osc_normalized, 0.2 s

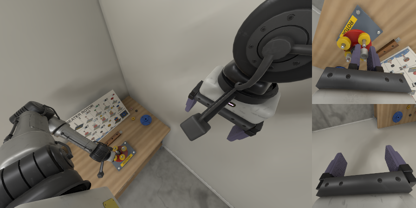R 379 27 742, 0 0 -100, 0 100 0, 94. L 87 338 166, 0 0 -100, -51 86 0, 19. Base. Camera 213 47 960, 41 37 -83, 67 -74 0

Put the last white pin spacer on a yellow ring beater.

[0.000, 0.000, 0.000, 0.000, 0.000, 0.000, -1.00, 0.004, 0.005, -0.052, 0.000, 0.000, 0.000, 0.72, 0.000, 0.000, 0.000]
